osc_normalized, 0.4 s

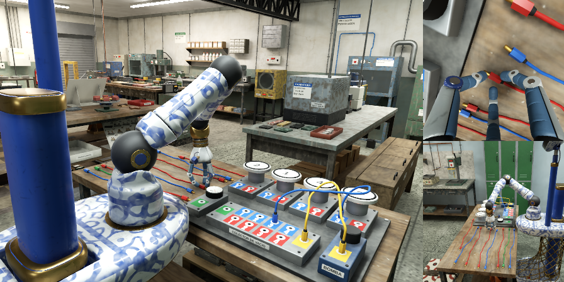R 468 129 886, -1 -11 -99, 6 99 -11, 29, tips 0 -22 147, 19 11 146, -20 11 147. Base. Camera -370 -605 1363, 74 62 -26, 64 -76 3

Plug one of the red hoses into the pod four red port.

[0.000, -0.003, -0.066, 0.000, 0.000, 0.000, 0.59, 0.000, 0.000, 0.000, 0.000, 0.000, 0.000, 0.000, 0.000, 0.000, 0.000, 0.000, 0.000]
